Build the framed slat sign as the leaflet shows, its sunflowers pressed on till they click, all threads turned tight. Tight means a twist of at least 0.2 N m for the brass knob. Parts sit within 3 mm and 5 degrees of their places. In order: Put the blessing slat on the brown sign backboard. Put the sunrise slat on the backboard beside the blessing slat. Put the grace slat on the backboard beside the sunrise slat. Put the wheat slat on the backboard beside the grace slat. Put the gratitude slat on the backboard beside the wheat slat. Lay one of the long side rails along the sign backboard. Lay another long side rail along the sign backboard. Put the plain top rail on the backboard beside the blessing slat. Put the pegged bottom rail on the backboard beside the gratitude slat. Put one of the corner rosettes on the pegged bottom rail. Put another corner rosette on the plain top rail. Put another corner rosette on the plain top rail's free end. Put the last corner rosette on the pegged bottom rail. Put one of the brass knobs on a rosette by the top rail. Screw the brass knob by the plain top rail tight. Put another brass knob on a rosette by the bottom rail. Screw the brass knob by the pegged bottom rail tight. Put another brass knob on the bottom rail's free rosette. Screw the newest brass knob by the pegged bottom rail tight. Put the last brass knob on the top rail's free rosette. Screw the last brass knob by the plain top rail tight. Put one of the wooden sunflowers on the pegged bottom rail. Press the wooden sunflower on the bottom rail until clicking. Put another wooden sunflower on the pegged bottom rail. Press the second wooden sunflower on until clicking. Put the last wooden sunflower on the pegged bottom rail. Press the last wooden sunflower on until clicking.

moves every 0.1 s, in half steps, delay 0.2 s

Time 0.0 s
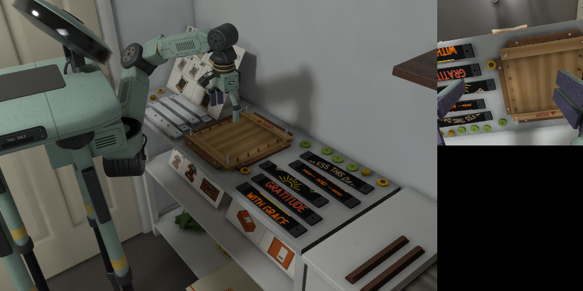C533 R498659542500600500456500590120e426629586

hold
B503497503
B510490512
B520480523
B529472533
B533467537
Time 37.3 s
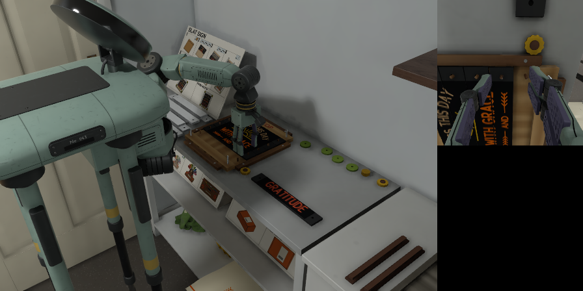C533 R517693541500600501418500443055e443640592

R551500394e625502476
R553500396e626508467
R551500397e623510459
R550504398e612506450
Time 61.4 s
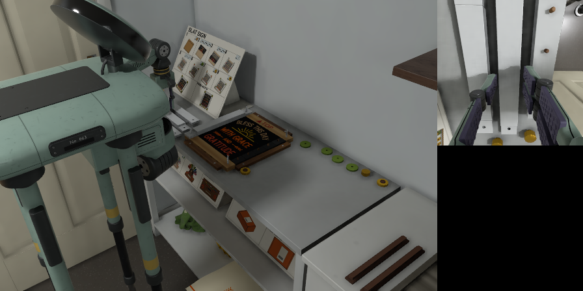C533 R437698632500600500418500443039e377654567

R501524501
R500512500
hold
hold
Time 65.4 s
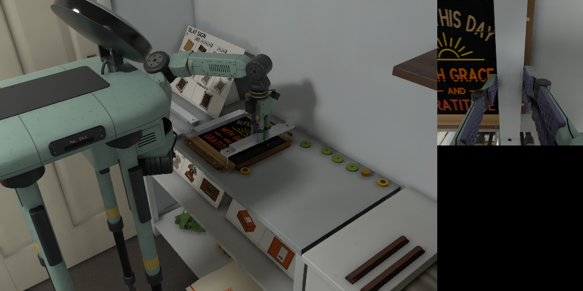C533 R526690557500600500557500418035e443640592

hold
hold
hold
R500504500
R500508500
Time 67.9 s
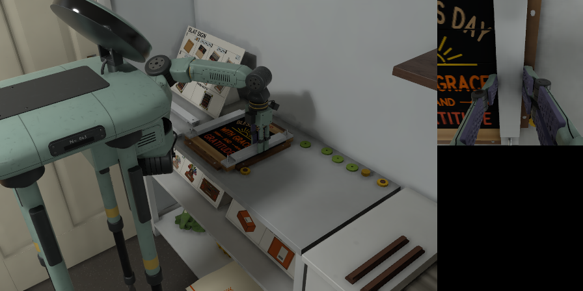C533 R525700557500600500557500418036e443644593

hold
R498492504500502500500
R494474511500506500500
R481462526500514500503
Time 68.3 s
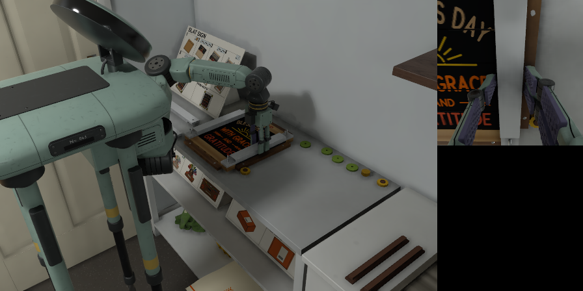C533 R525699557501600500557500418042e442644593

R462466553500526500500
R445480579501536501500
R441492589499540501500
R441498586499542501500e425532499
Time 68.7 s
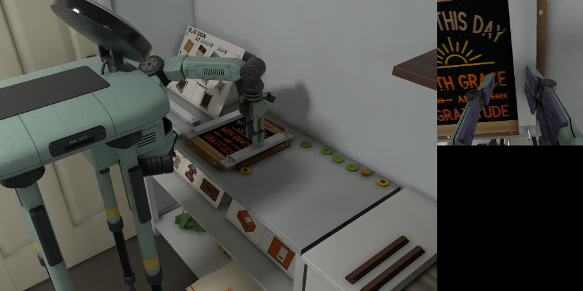C533 R518693567501600501543500410045e433646593

R441500586500540500500e425512488
R438498589501540501500e428508485
R438500586501540501500e431496479
R439500584501540501500e437500480
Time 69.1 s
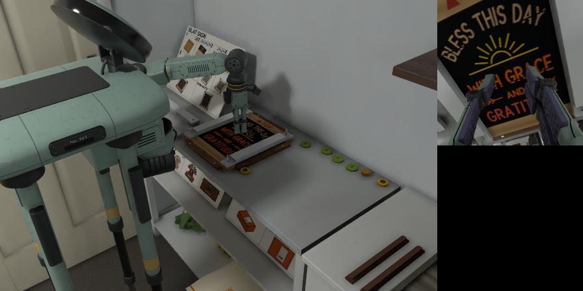C533 R505692584501600500515500401045e417650592

R439500584501540501500e444498478
R438500586500542500500e447494476
R438500586500542500500e454502480
R437500581501540501500e461502482
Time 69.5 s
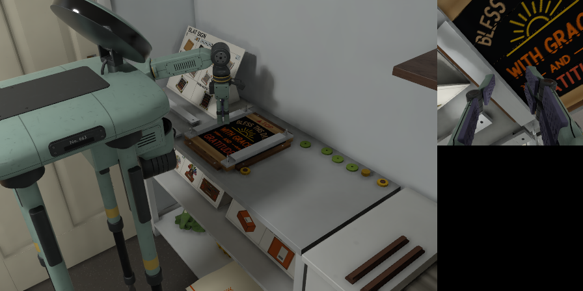C533 R492693602500600499486499401045e405650587

R435502583501540501500e464494479
R435500580503540500500e469498482
R431498581501540499500e473512489
R428500578500540500500e475508488
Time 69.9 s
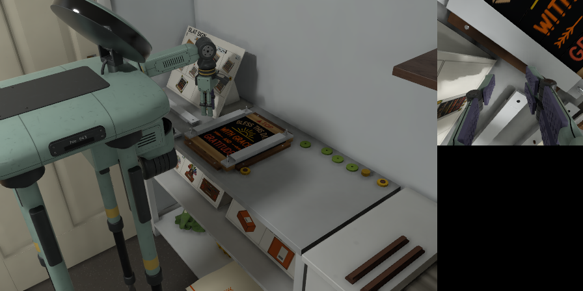C533 R479693618500600500459500409045e398650583

R424502574501540501500e478488482
R422502565501540501500e472494479
R413502554501540501500e469508482
R414510543501538501500e462522480
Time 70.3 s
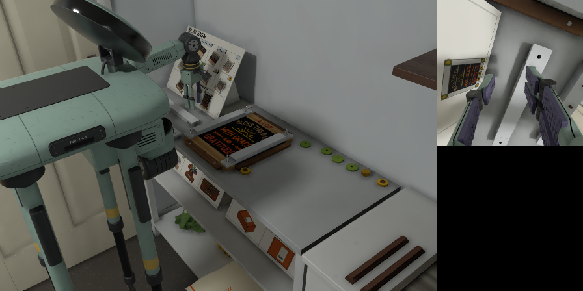C533 R463693633500600499435500424045e393650580

R435524528503532500500e469524485
R458530517500524500500e479518489
R480520508500514500500e490510495
hold
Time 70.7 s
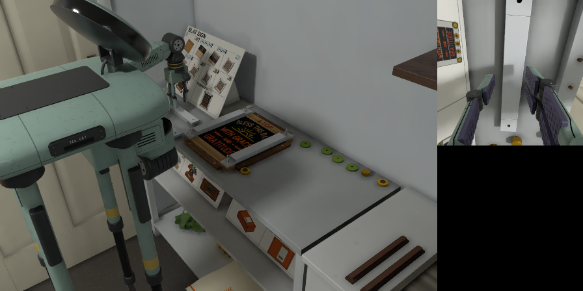C533 R449697639500600500419500441045e387655577

R501500499
hold
R501506501
R501522501
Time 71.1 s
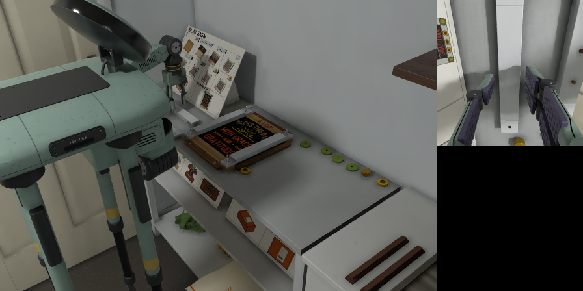C533 R448697640500600500418500443045e386655576

R501534501
R501532501
R501520501
hold
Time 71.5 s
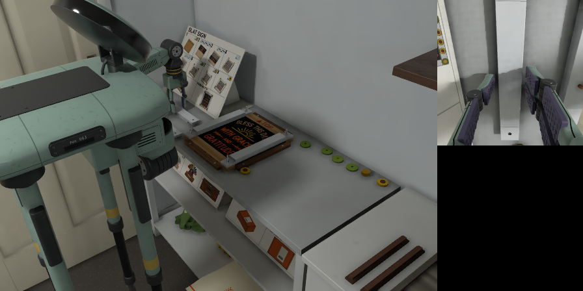C533 R448703640500600500418500443045e386658577

hold
R499500499500500500485
hold
hold
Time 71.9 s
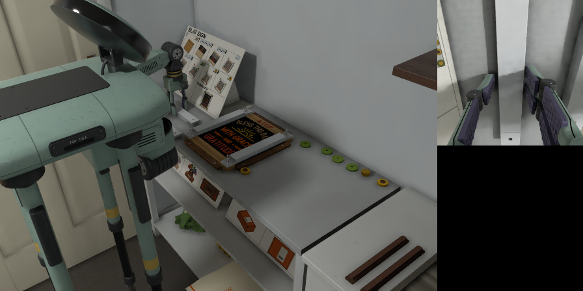C533 R448704640500600500418500443045e386658577

hold
hold
hold
R500500500500500500492
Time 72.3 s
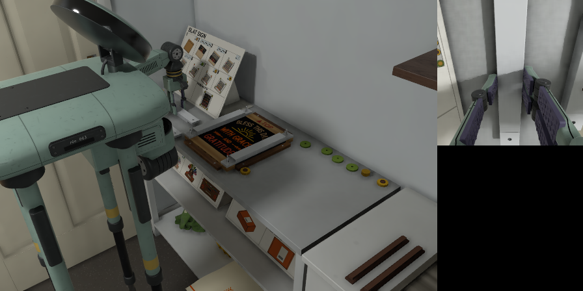C533 R448704640500600500418500443035e385658577

hold
hold
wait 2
R501474499
R504448496
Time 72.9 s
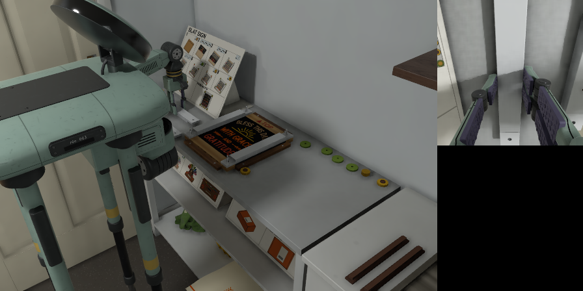C533 R448704640500600500418500443035e385658577

R520422484e514446495
R536416466e520426489
R558430445e522434491
R574454430
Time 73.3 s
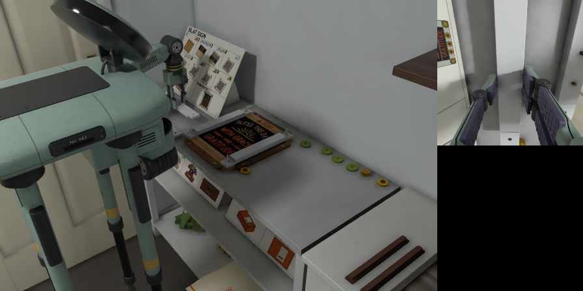C533 R451693638500600500418500443035e388649576

R586478422
R586492419e528490515
R589498419e533498521
R590500421
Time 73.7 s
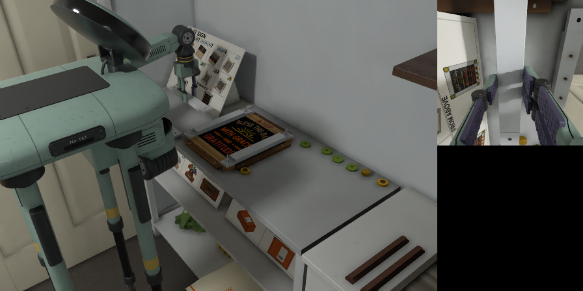C533 R466684624500600500418500443035e393642576

R593500424
R593500427
R596500429e567492530
R600500434e577494532
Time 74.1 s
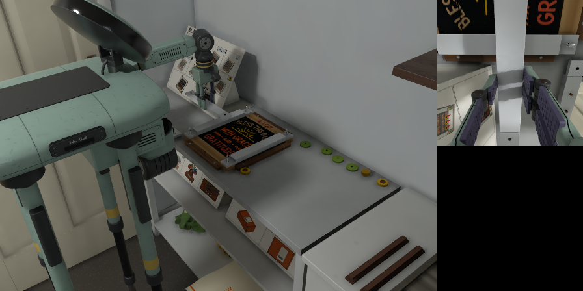C533 R485684608500600500418500443035e402640581

R602500442
R605500454
R613498471e608504528
R612500494e612524529
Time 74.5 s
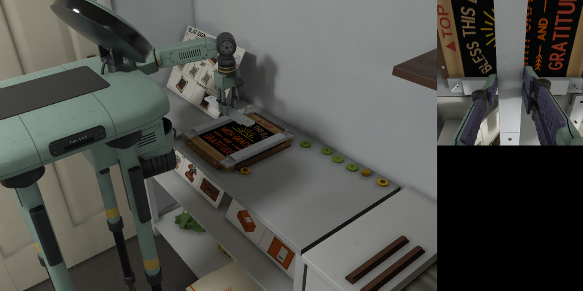C533 R506684596500600500418500443035e420637587

R610508520e610528523
R598520537
R570536536
R539544524
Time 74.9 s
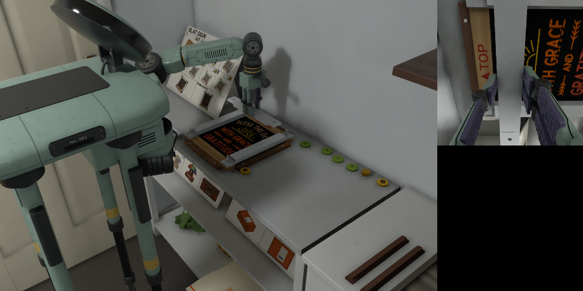C533 R529685596500600499418499443035e443642592

R515532513
hold
hold
hold
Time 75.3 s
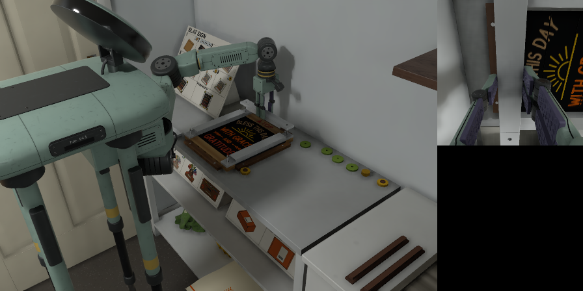C533 R536692601500600499418500443035e447645593

hold
hold
R500502500
R500508500
R500512500
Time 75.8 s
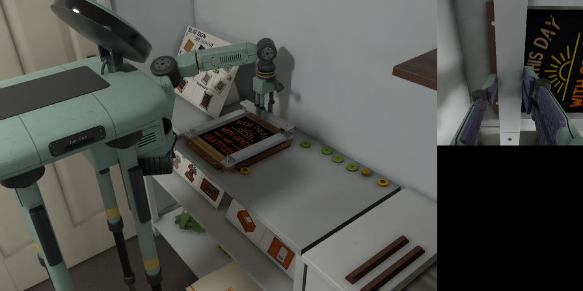C533 R536692601500600500418500443035e447645593

R500512500
R500510500
R500510500
R501512501
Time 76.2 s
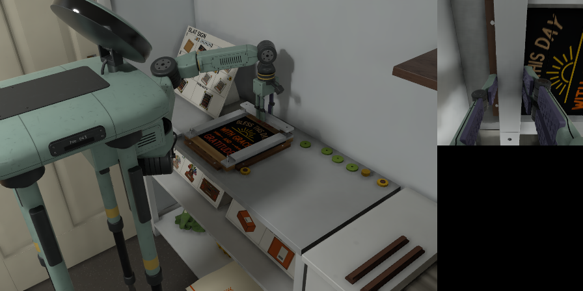C533 R536694601500600500418500443035e447646594

R501512501
R501512501
R501512501
R501514501
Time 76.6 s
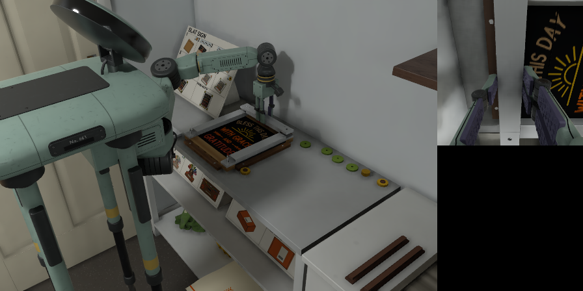C533 R536697601500600500418500443035e447647594

R501514501
R501512501
R501508501
hold
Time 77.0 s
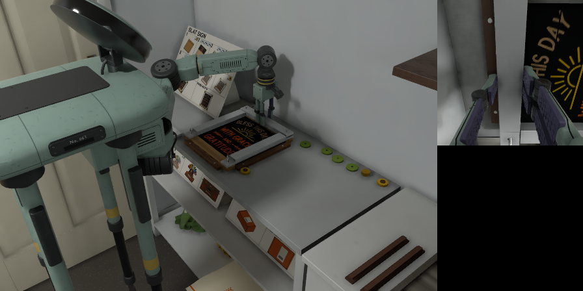C533 R536699601500600499418500443035e446648595

hold
R503500500500500500510
R503500500500500500508
hold
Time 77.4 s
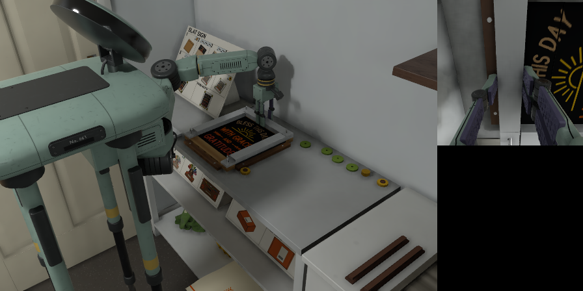C533 R536700601500600500418500443036e446648595

hold
R497498500
R493486501
R486468502
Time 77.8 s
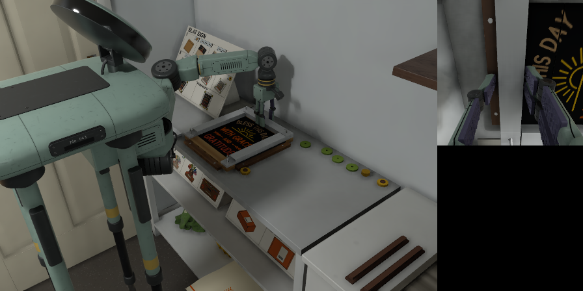C533 R536700601500600500418500443043e446648595

R459462506
R426472512500500500503
R400486517
R393494518
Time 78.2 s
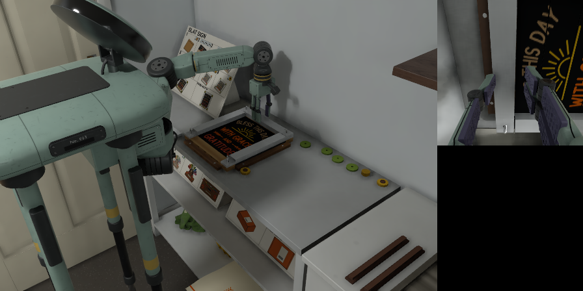C533 R528694602500600500418500443043e439646594

R393498518
R393498518
R390500518
R390500518
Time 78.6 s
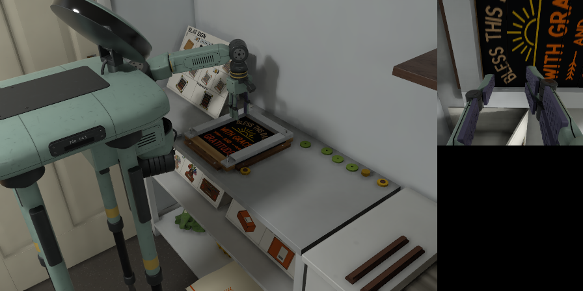C533 R506693605501600500418501443046e418646591

R390502518
R390500518
R390500518
R392500516
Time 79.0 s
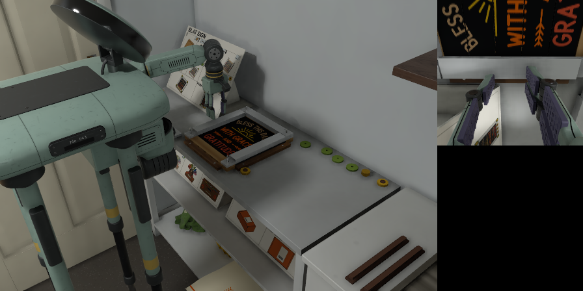C533 R484693608501600500418501443046e398650583

R395502516e423488438
R395500516e431476433
R390500518
R395502516
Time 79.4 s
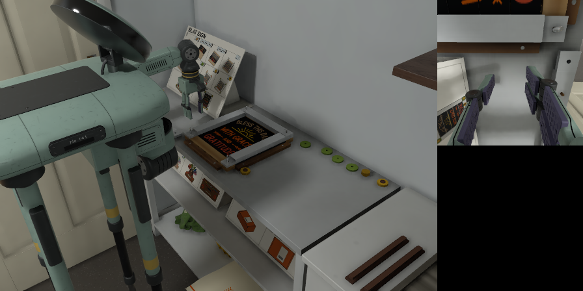C533 R461693611501600500418501443046e382649570

R396506518
R408508515e458492443
R423518512e468482448
R442524508
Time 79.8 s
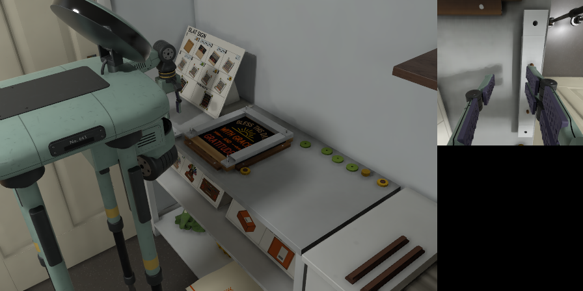C533 R440694614501600500418501443046e371651559

R467520506
R487510504
hold
hold
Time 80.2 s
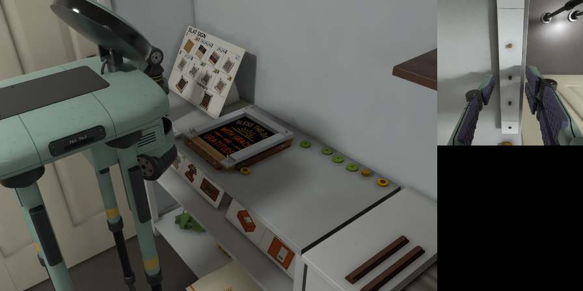C533 R432697615501600500418500443046e368651554

R500518503
R500532503
R500536503
R500524500
